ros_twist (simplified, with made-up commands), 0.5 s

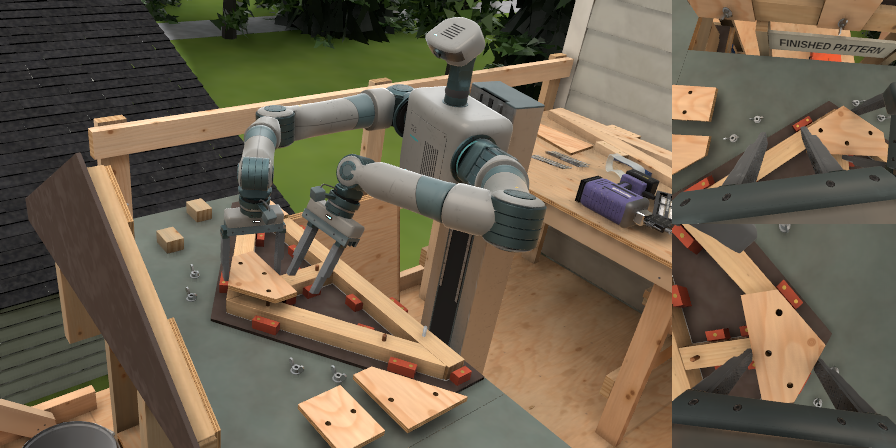R 651 141 81, 0 0 -100, 100 -8 0, 113. L 591 312 161, 42 6 -91, 38 -92 12, 62. Base. Camera 1085 1395 977, -40 -77 -49, -91 41 9

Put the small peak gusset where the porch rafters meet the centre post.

right_twist: {linear: {x: -0.001, y: 0.000, z: -0.043}, angular: {x: 0.00, y: 0.00, z: 0.00}}
right_gripper: {position: 0.103}
left_twist: {linear: {x: 0.000, y: 0.000, z: 0.000}, angular: {x: 0.00, y: 0.00, z: 0.00}}
left_gripper: {position: 0.062}
cmd_vel: {linear: {x: 0.000, y: 0.000}, angular: {z: 0.000}}
